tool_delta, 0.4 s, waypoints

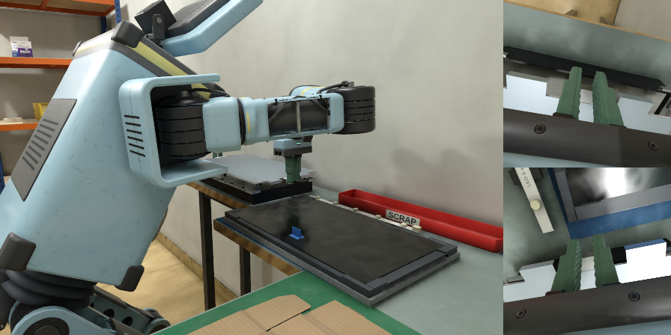R 120 259 1015, 2 100 -3, -82 0 -57, 14. L -143 260 1399, -1 100 2, 82 0 57, 14. Base. Camera 332, 0 22 98, 100 2 0

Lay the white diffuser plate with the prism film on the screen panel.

R581524499500497499500 L405478496500498501500 B500500500
